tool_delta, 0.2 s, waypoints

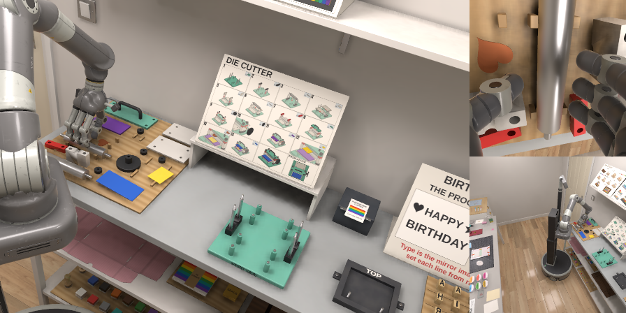R -374 952 1266, -11 97 -24, -41 -26 -87, 51, tips 0 -38 176, 30 37 178, 0 37 178, -30 36 178. Camera 1011, 9 60 79, 99 -15 0

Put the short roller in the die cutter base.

R501498519500500500501t500500500i500500500m500500500r500501500
